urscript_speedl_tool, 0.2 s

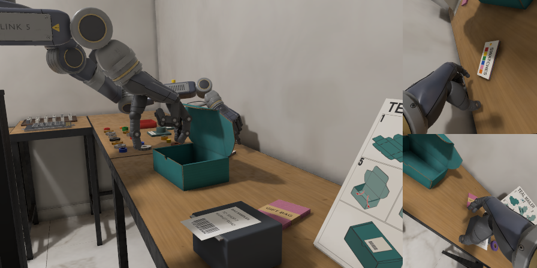R -88 140 666, 1 100 -1, 88 -1 47, 73, tips 15 3 124, 24 91 125, 7 91 125, -10 40 66, -21 39 59. L 114 287 1316, 33 93 17, -44 0 90, 48, tips 15 -4 124, 15 -90 125, 6 -44 74, -10 -40 66, -21 -39 60. Base. Camera 1095, -1 20 98, 100 3 0

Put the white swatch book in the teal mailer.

speedl(in_tool([0.000, 0.000, 0.000, 0.00, 0.00, 0.00]), a=5) # right
rq_move(61) # right
set_thumb([0.000, 0.000, 0.000]) # right
set_index([0.000, 0.000, 0.000]) # right
set_middle([0.000, 0.000, 0.000]) # right
set_ring([0.000, 0.000, 0.000]) # right
set_little([0.000, 0.000, 0.000]) # right
speedl(in_tool([0.055, -0.016, 0.007, -0.26, 0.00, -0.62]), a=5) # left
rq_move(127) # left
set_thumb([0.000, 0.000, 0.000]) # left
set_index([0.000, 0.000, 0.000]) # left
set_middle([0.000, 0.000, 0.000]) # left
set_ring([0.000, 0.000, 0.000]) # left
set_little([0.000, 0.000, 0.000]) # left
set_base([0.000, 0.000, 0.00])
